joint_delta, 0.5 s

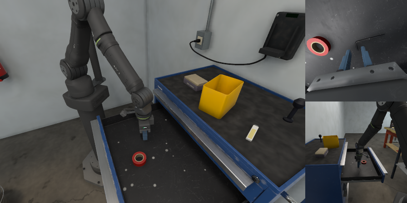R joints -72 46 92 1 42 -46, 185 501 38, -1 0 -100, -89 -46 0, 32. Camera 638 704 594, -77 -27 -58, -33 95 -1

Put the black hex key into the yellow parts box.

R499508500501491501500
